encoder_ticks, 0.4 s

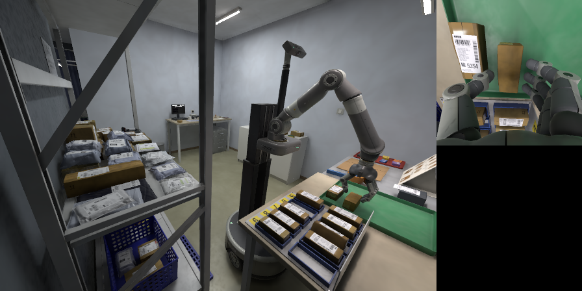R joints -2 36 8 114 -18 36 6, 542 75 927, -1 0 -100, 100 1 -1, 62, tips 0 -44 176, 30 42 178, 0 41 178, -30 42 178. Torso joints 847. Base. Camera 698 -1014 1434, -76 57 -31, 59 81 3
2031,2457,2144,3347,1840,2456,2121,62,0,-44,176,30,42,178,0,41,178,-30,42,178,847,0,0,2048

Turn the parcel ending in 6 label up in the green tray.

2020,2491,2132,3343,1838,2418,2137,68,0,-47,176,30,45,178,0,44,178,-30,45,178,847,0,0,2048
